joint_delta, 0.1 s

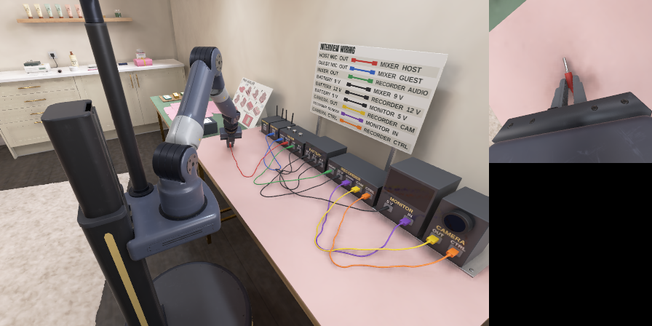R joints -45 51 85 30 25 -55, 423 431 836, 11 41 -90, 96 -27 0, 12. Torso joints 495. Base. Camera -41 -687 1429, 38 77 -51, 89 -45 -1

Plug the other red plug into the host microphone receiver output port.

R500500500500500500488
